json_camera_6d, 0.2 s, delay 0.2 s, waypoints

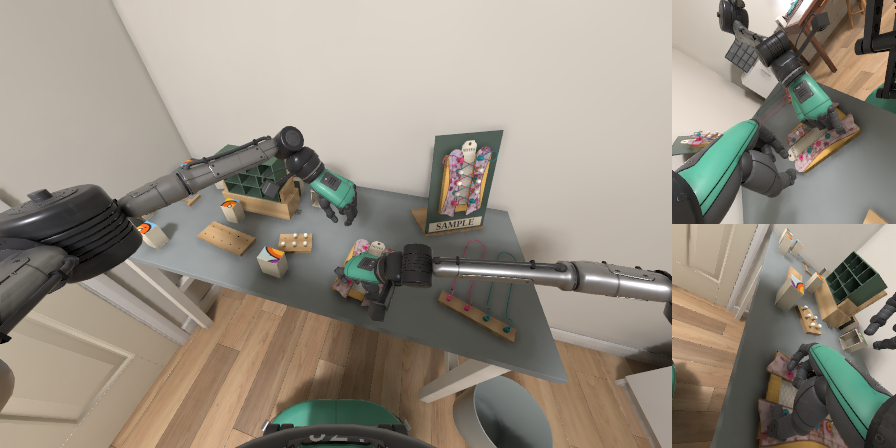R 52 167 569, 2 67 74, -80 -44 41, 35, tips 15 12 111, 15 82 112, 7 43 75, -10 40 66, -21 39 59. L 13 -9 566, 13 59 80, -90 -27 35, 8, tips 15 -30 124, 15 -63 125, 6 -44 74, -10 -40 66, -22 -39 59. Base. Head 0 41. Camera 539, 0 -69 -72
{"right": {"position": [0.052, 0.167, 0.569], "rotation": [-0.602, 0.599, -0.527, -0.798, -0.437, 0.415], "gripper": 0.035, "thumb": [0.015, 0.012, 0.111], "index": [0.015, 0.082, 0.112], "middle": [0.007, 0.043, 0.075], "ring": [-0.010, 0.040, 0.066], "little": [-0.021, 0.039, 0.059]}, "left": {"position": [0.013, -0.009, 0.566], "rotation": [-0.420, 0.764, -0.490, -0.897, -0.269, 0.349], "gripper": 0.008, "thumb": [0.015, -0.030, 0.124], "index": [0.015, -0.063, 0.125], "middle": [0.006, -0.044, 0.074], "ring": [-0.010, -0.040, 0.066], "little": [-0.022, -0.039, 0.059]}, "base": [0.000, 0.000, 0.000], "head": [0.000, 0.720]}

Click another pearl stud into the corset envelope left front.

{"right": {"position": [0.054, 0.173, 0.574], "rotation": [-0.603, 0.598, -0.528, -0.797, -0.421, 0.434], "gripper": 0.036, "thumb": [0.016, 0.011, 0.112], "index": [0.015, 0.082, 0.113], "middle": [0.007, 0.043, 0.075], "ring": [-0.010, 0.040, 0.065], "little": [-0.021, 0.039, 0.059]}, "left": {"position": [-0.081, -0.006, 0.616], "rotation": [-0.415, 0.763, -0.495, -0.900, -0.266, 0.345], "gripper": 0.009, "thumb": [0.015, -0.029, 0.125], "index": [0.015, -0.063, 0.125], "middle": [0.006, -0.044, 0.074], "ring": [-0.010, -0.040, 0.065], "little": [-0.021, -0.039, 0.059]}, "base": [0.000, 0.000, 0.000], "head": [-0.008, 0.708]}
